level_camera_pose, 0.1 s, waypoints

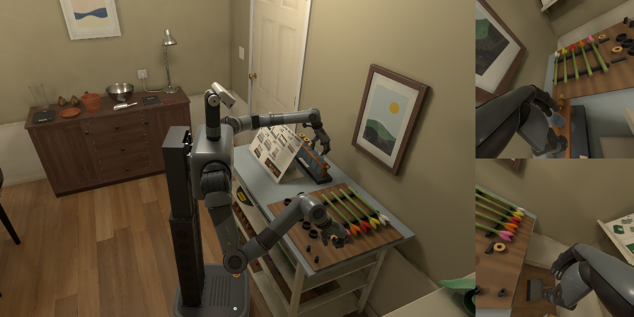R 376 974 841, -2 100 0, 100 2 -2, 25, tips 17 26 123, 25 67 125, 6 68 125, -13 40 67. L 479 1000 1559, -13 99 6, -76 -14 63, 49, tips 16 -14 123, 26 -79 125, 6 -80 125, -13 -40 67. Base. Camera 1186, 0 56 83, 100 0 0
R594744460498600500600502498025t500500500i500500500m500500500r500500500 L620750640487599506424486563049t500500500i500500500m500500500r500500500 B500500500

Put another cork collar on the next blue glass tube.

R594743460499600499600501497025m500502500r500500498 L620750613484598512423480561049r500500499 B501500501
